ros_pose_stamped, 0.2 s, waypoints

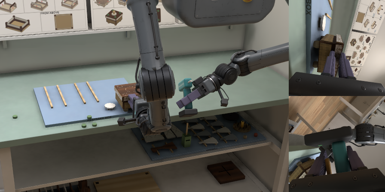R 119 20 897, -14 91 -40, -80 14 59, 51. L 271 164 858, 100 0 0, 0 0 100, 15. Base. Camera -1166 676 1630, 83 -33 -44, -35 -94 4
right_pose: {position: {x: 0.1189, y: 0.0199, z: 0.8966}, orientation: {x: -0.410, y: 0.728, z: 0.513, w: 0.196}}
right_gripper: {position: 0.0514}
left_pose: {position: {x: 0.2707, y: 0.1642, z: 0.8576}, orientation: {x: 0.500, y: 0.500, z: 0.500, w: 0.501}}
left_gripper: {position: 0.0148}
base: {forward: 0.0000, left: 0.0000, turn_left: 0.000}

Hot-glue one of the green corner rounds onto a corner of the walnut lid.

right_pose: {position: {x: 0.1188, y: 0.0198, z: 0.8970}, orientation: {x: -0.410, y: 0.728, z: 0.513, w: 0.196}}
right_gripper: {position: 0.0494}
left_pose: {position: {x: 0.2681, y: 0.1640, z: 0.8576}, orientation: {x: 0.500, y: 0.500, z: 0.499, w: 0.501}}
left_gripper: {position: 0.0056}
base: {forward: 0.0000, left: -0.0002, turn_left: 0.000}
